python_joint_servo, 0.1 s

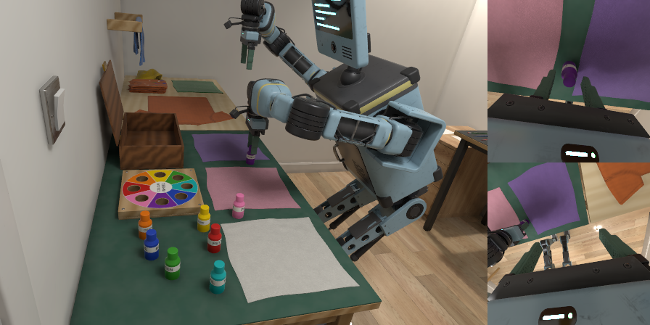R joints 161 43 -88 92 -60 115 -124, 468 -249 321, 0 0 -100, 0 -100 0, 110. L joints 135 12 -95 98 -80 86 -95, 464 -10 64, 0 0 -100, 0 -100 0, 50. Torso joints 293. Base. Camera 753 1063 551, -21 -87 -44, -98 19 11
right.servo_j([2.808, 0.756, -1.536, 1.600, -1.055, 2.009, -2.171])
right.gripper.move(0.110)
left.servo_j([2.357, 0.213, -1.654, 1.713, -1.392, 1.504, -1.655])
left.gripper.move(0.050)
torso.move(0.293)
base.move(0.000, 0.000, 0.000)

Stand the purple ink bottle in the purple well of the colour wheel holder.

left.gripper.move(0.044)
